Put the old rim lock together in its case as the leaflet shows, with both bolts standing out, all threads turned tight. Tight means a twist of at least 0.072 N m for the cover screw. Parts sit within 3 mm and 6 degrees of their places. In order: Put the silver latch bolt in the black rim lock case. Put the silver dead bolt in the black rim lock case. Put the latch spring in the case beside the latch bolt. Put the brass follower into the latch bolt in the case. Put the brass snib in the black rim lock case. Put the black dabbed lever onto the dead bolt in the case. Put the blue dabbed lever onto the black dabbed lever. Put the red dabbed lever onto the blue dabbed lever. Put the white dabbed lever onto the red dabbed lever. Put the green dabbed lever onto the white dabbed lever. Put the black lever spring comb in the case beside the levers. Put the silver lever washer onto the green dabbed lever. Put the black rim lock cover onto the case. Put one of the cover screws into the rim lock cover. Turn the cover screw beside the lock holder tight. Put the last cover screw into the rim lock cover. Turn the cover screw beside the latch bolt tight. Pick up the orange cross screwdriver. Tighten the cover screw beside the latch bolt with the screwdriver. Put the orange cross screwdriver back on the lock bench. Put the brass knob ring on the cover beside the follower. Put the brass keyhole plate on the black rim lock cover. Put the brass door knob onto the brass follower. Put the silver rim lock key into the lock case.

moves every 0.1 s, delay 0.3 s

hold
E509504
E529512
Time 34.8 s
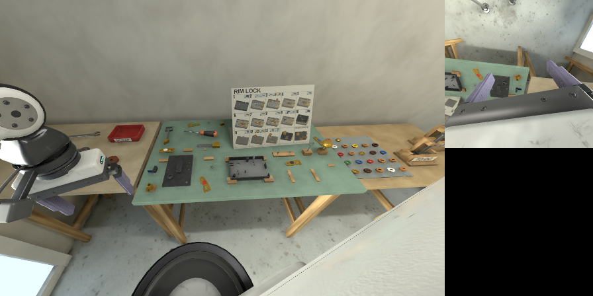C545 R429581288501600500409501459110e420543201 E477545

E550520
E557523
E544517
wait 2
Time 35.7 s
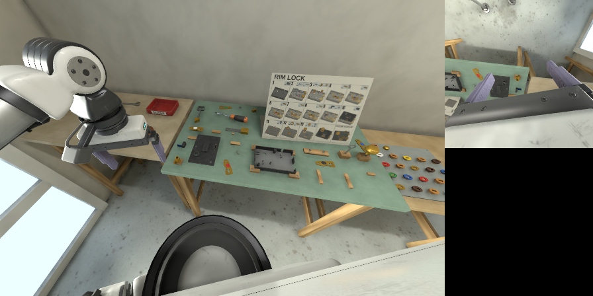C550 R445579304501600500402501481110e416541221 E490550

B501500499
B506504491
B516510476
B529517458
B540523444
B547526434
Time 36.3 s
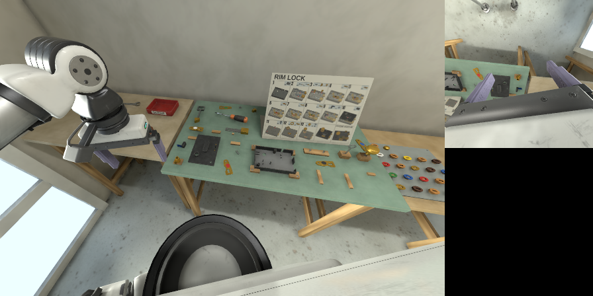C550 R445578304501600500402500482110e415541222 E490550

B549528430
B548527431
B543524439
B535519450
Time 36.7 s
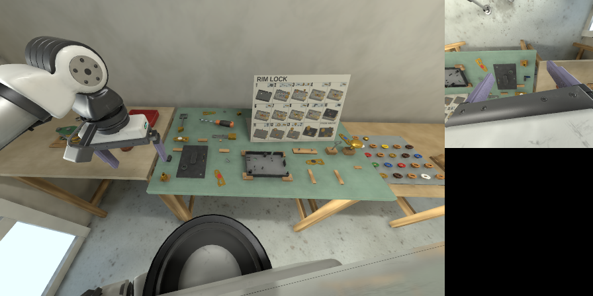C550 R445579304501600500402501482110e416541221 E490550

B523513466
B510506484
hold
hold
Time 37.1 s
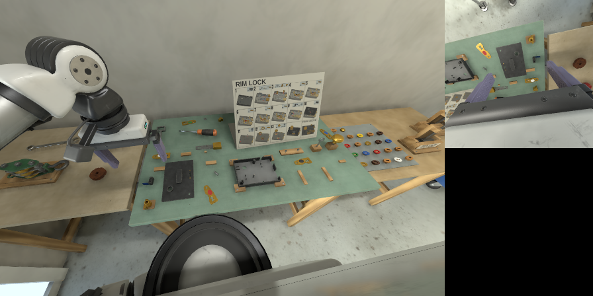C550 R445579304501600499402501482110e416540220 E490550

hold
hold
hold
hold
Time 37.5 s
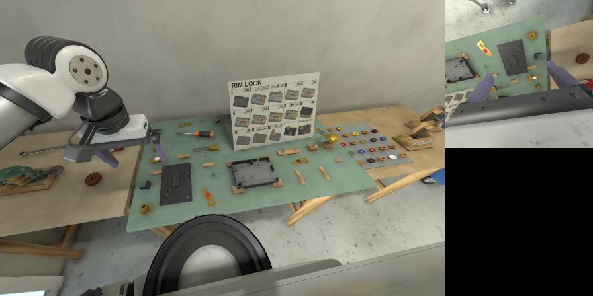C550 R445579304501600500402501482110e416541221 E490550

R497493509
R492487520500499500460
R485488537500499500460
R479496550500499500460e495491543
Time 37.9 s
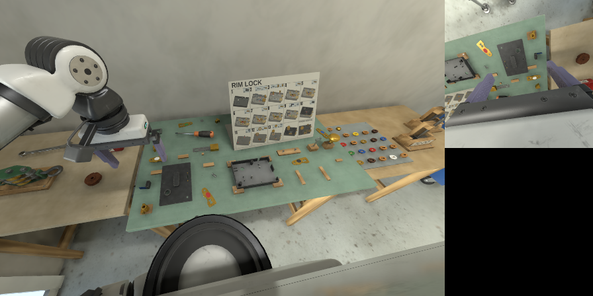C550 R444577306501600500402501481110e416540222 E490550

R475503560500498500500e496493550
R474508562501498501500
R474510562501498501460
R474513562501498501460
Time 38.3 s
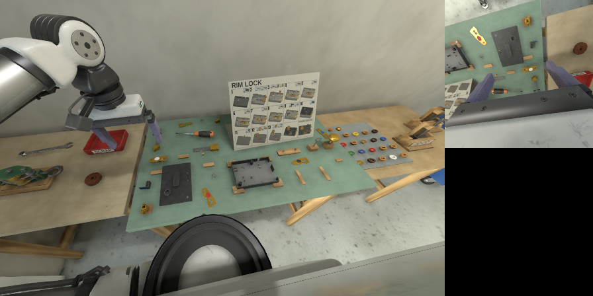C550 R435576326501600499402501479088e414537238 E490550

R475519560501498500460
R477527556502498501460
R481532545501499501467
R485535535501499501500
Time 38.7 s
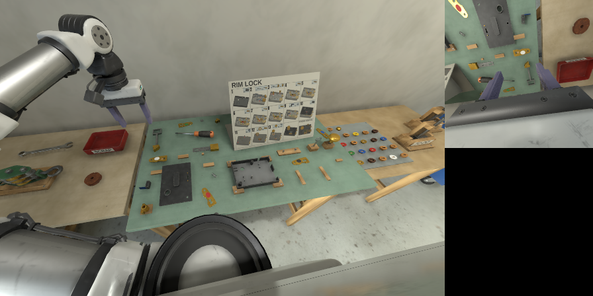C550 R426581347501600499403501477055e413539260 E490550

R489536525
R491536519
R493536514
R495536512
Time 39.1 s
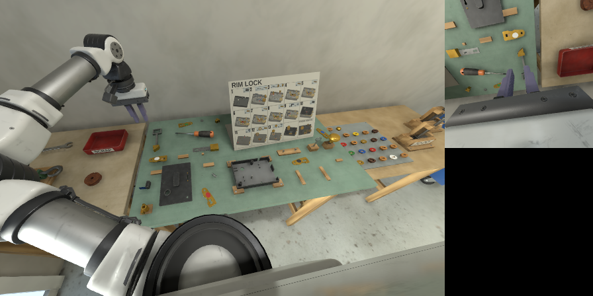C550 R420594362500600499403500475022e413547273 E490550

R496537509
R497538507
R498538505501499500500e498514504
R499536503e498513502
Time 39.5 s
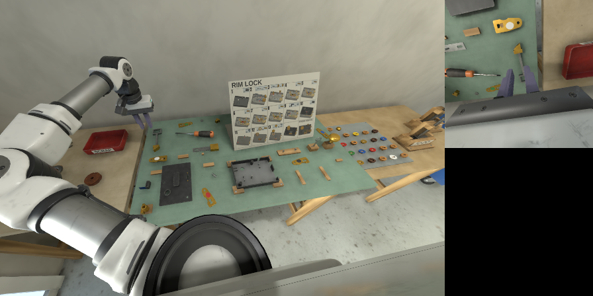C550 R417609367500600500403500476022e413554277 E490550

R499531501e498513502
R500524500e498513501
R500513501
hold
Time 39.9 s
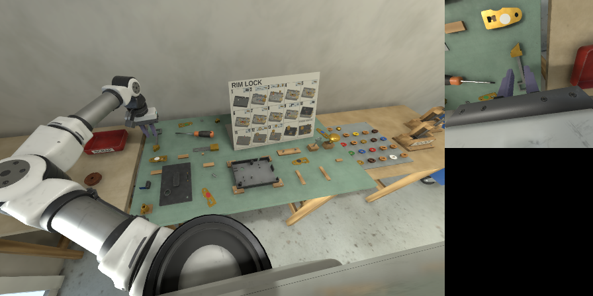C550 R417623368500600500403500475022e412560278 E490550

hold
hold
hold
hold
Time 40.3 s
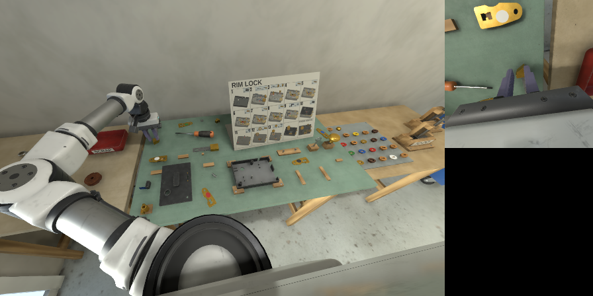C550 R417626369500600500403500475022e411562278 E490550

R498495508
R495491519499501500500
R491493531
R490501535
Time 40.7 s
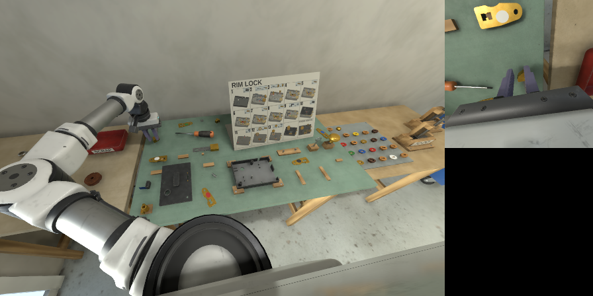C550 R416625370500600500403500475022e412562279 E490550

R491509527
R495513516
R498510506500500500500
hold
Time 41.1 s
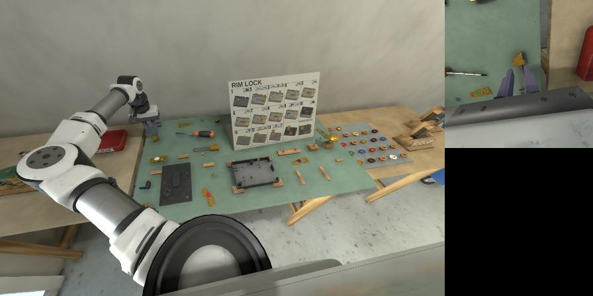C550 R413625381500600499403500476022e418564291 E490550

R500500500
hold
hold
R499507500
R499514500500500501500
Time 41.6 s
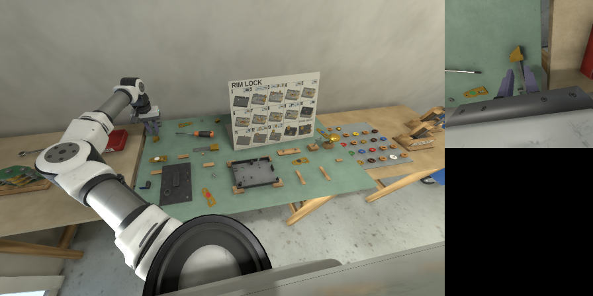C550 R412628383500600499403500476022e418565293 E490550

R499517500
R500514501
R500510500
R500507500
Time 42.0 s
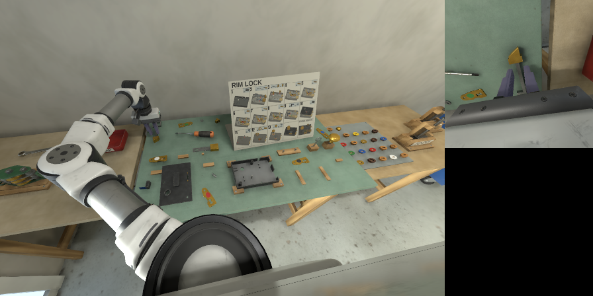C550 R412633383499600499403499476022e418567293 E490550

R500504500
hold
hold
R500500500500500500478
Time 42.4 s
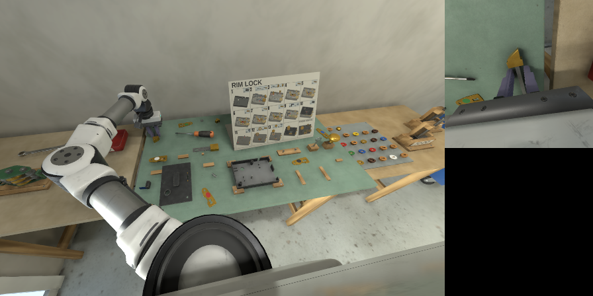C550 R412635383499600499403499476022e418569293 E490550

hold
hold
hold
hold
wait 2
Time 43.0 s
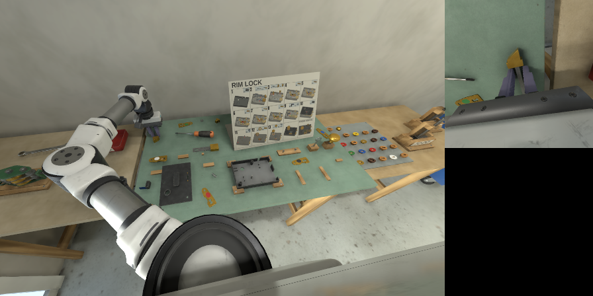C550 R412635383499600499403499476008e418569293 E490550

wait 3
R500488500
R503477499500499500500
R520472493500493500500
R540476485500487500500
R555482480500482500500
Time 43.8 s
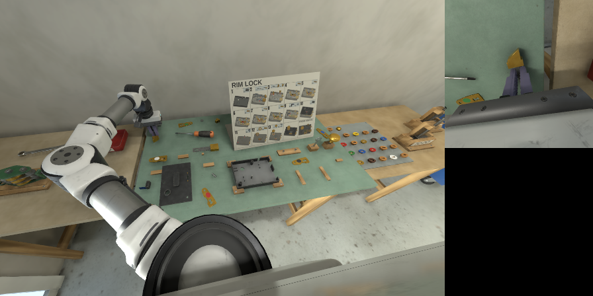C550 R412631383499600499403499475008e418567293 E490550

R561488478500480499500
R565493478500479499500
R565496477500478499500
R566496477500478499500
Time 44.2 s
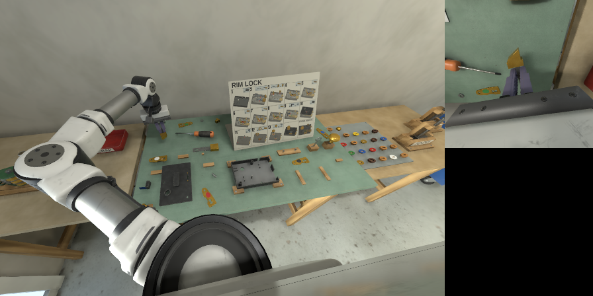C550 R435624375499600499413499451008e416560288 E490550

R565496477500478499500
R566495477500479500500
R566495477500479500500
R566496477500478499500
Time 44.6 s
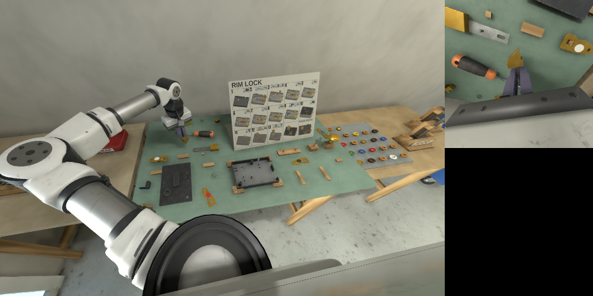C550 R457622367500600499429499430008e417556287 E490550

R565496477500478499500
R565496477500478499500
R565496477500479500500
R565496477500479500500
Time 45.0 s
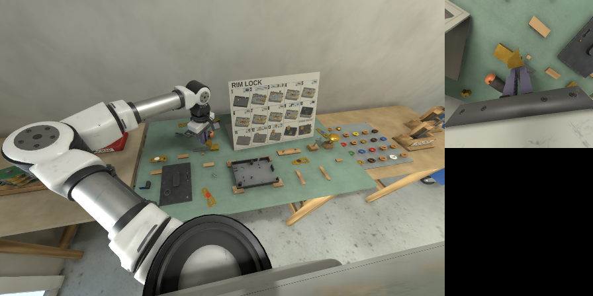C550 R484621358500600499453499412008e422550294 E490550

R564496477500478500500e529496532
R564496477500478499500e531505534
R563498478500479499500e534502533
R557501480500481499500e537496529
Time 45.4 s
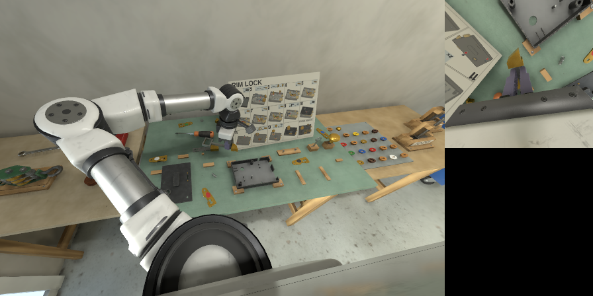C550 R513619348499600499484499401008e432546305 E490550

R549504483500483500500
R540510486500486500500
R532515489500489500500
R520519493500493500500
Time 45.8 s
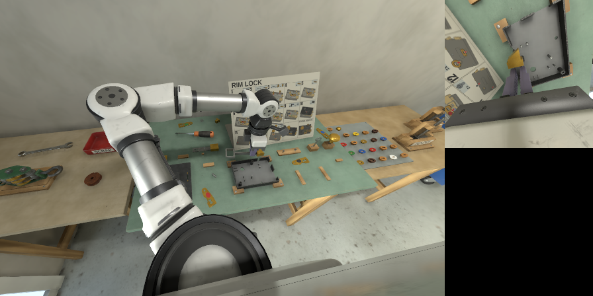C550 R535620341500600499510499400008e447545318 E490550

R510518497
R502512499
hold
hold
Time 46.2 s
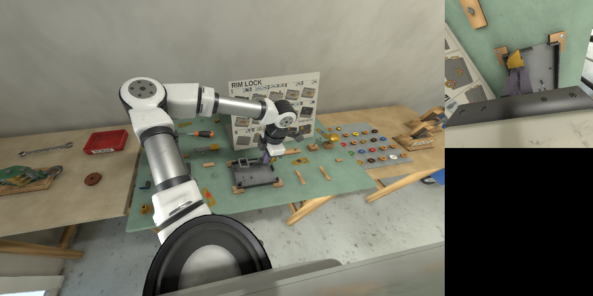C550 R542627338499600499518500402008e455547323 E490550

hold
R496500501500499500500
R493501501
R494504501
R499506500
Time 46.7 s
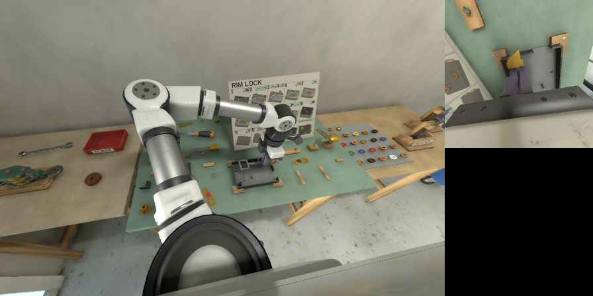C550 R542628338500600499518500402008e455548323 E490550

R503507500
R504506500
R504505500
R502505500
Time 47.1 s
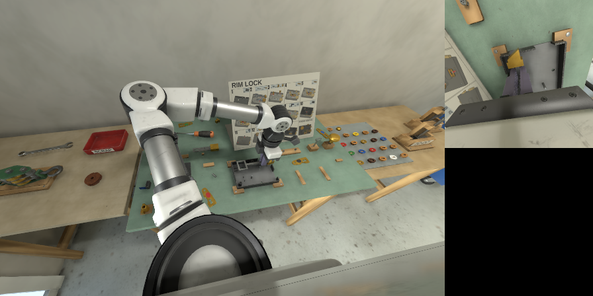C550 R540630338500600499519499402008e454549323 E490550

R501506500
R501507500
R501505500
hold
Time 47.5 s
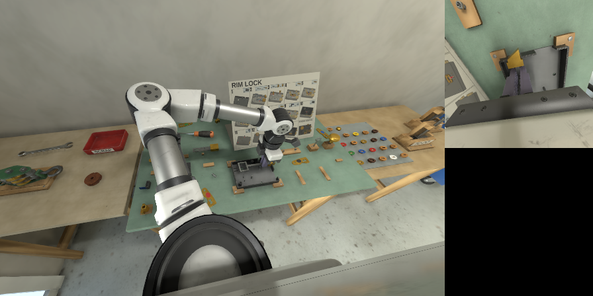C550 R541632338500600500519500402008e456550324 E490550

hold
R500500500500500499510
R500500500500500499507
hold
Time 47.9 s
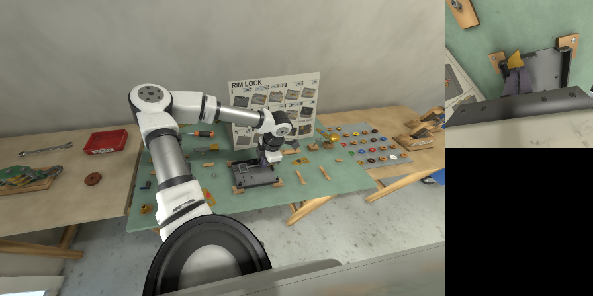C550 R542634338500600499519500402008e456551325 E490550

hold
hold
hold
hold
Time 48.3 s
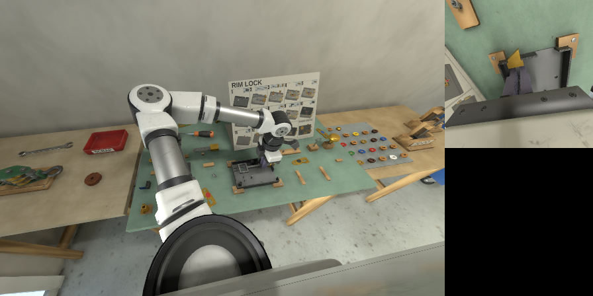C550 R542634338500600499519499402015e456551325 E490550

hold
R500490500
R499479500
R496471501
R490471504500500500531
R472478513
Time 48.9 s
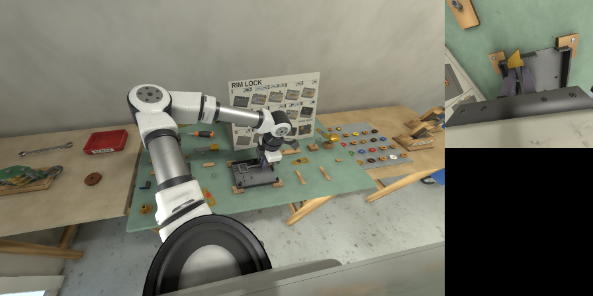C550 R542632338501600500519499402015e455549324 E490550

R454487521
R441494526500501501500
R439497527
R439498527
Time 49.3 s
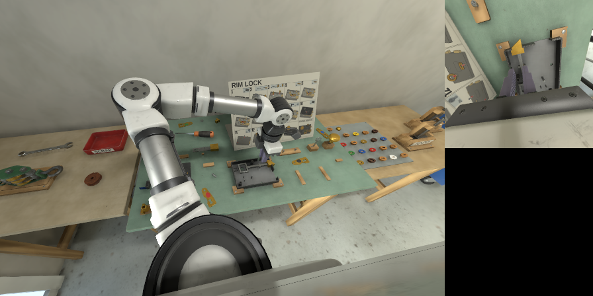C550 R531621343501600500519500402037e446545317 E490550

R439500526500501500500
R443502525
R449504523
R457506519
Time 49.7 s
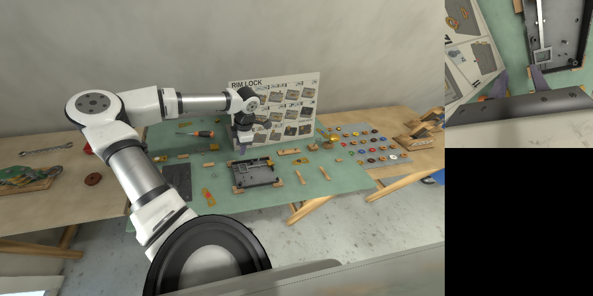C550 R510620352500600500518499402046e432547305 E490550

R465509515
R477513510
R487515506
R495511503
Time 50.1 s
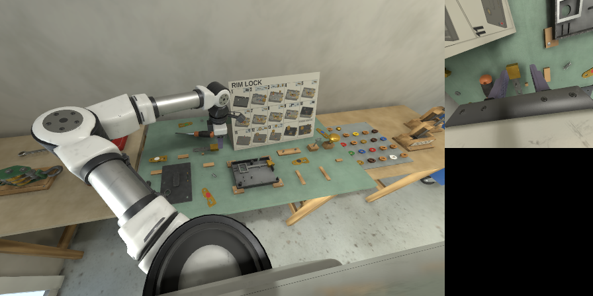C550 R490622360501600499517499401046e425551298 E490550

hold
hold
R500500500
R500500500500501500500
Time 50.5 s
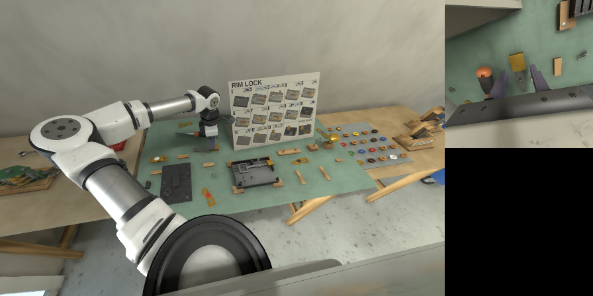C550 R485627363501600499517499401046e424553298 E490550

hold
hold
R501507500
R501514500
R501516500
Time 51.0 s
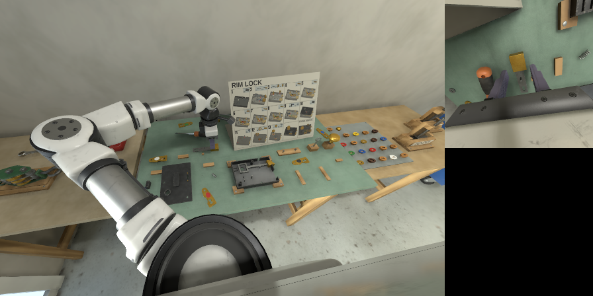C550 R485627363501600500516499401046e424553298 E490550

R500513500
R500510500
R500508500
hold
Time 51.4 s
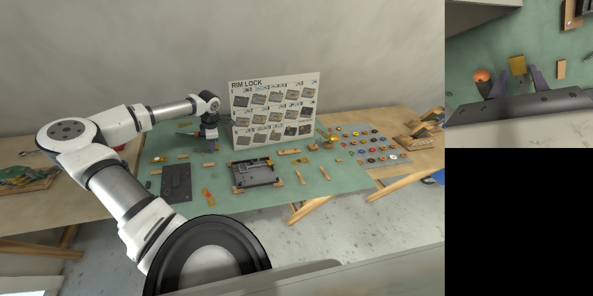C550 R486632363501600499516499401046e424556299 E490550

hold
hold
R500500500500500501460
R500500500500500501460
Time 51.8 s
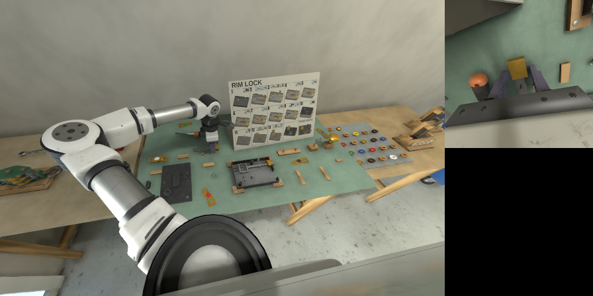C550 R486634363501600500516499401046e424557299 E490550

R500500500500500500460
hold
R500500500500500500461
hold
hold
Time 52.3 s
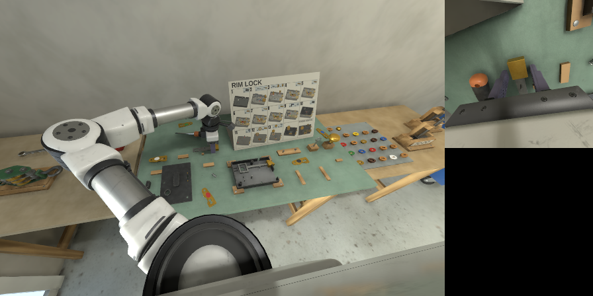C550 R486634363500600500516500401032e424557299 E490550

hold
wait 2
R501489499
R504478497
R520473488
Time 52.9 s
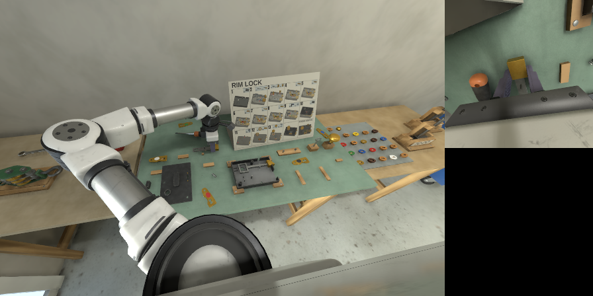C550 R486634363500600499516499401032e424556300 E490550

R539477476
R553483468500500500500
R557487466
R559490465
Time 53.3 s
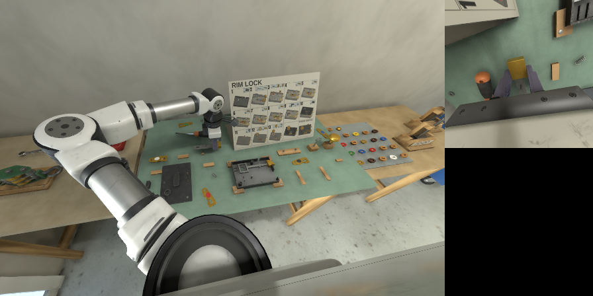C550 R496625357500600500516500401032e426551300 E490550

R559491464500499499500
R559492464
R558493465e534502530
R554495467e536513532
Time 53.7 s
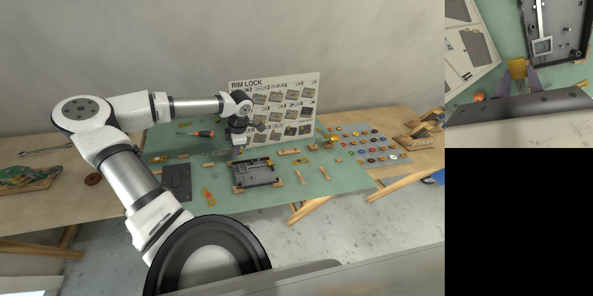C550 R519621343500600500517500401032e435546308 E490550

R548499471499499500500
R540504476
R532509480
R521514487
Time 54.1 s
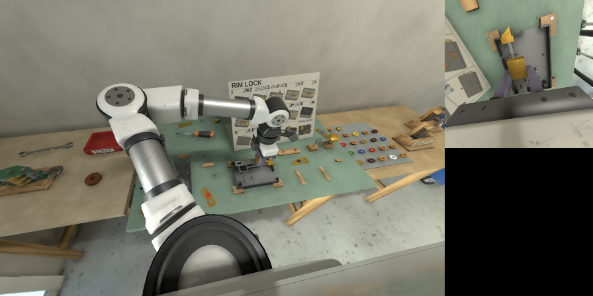C550 R540620330500600500518500402032e450548320 E490550

R510516494500500499500
R503512499
hold
hold
